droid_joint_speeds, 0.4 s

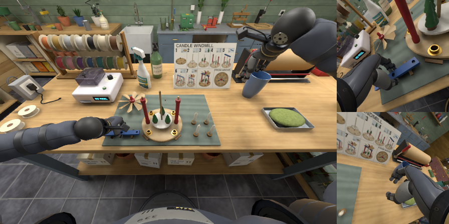R joints 105 64 -84 107 67 -94 68, 549 -358 260, 0 0 -100, 87 -50 0, 35, tips 15 22 124, 24 72 125, 6 72 125, -10 41 66, -21 39 59. L joints 71 66 -89 136 37 -73 76, 435 215 32, -1 0 -100, -100 3 1, 19, tips 15 -29 124, 24 -63 126, 6 -63 125, -10 -40 63, -21 -39 58. Torso joints 715. Base. Head -3 49. Camera 128 -4 523, 66 -3 -75, -5 -100 0

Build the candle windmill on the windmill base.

[0.00, 0.00, 0.00, 0.00, 0.00, 0.00, 0.00, 0.63, 0.000, 0.000, 0.000, 0.000, 0.000, 0.000, 0.000, 0.000, 0.000, 0.000, 0.000, 0.000, 0.000, 0.000, 0.000, 0.08, 0.02, 0.07, 0.04, 0.14, -0.07, -0.05, 0.96, 0.000, 0.000, 0.000, -0.001, 0.004, -0.001, 0.000, 0.000, 0.000, 0.000, 0.000, -0.010, 0.001, -0.002, -0.007, 0.000, 0.000, 0.000, 0.000, 0.00, 0.00]
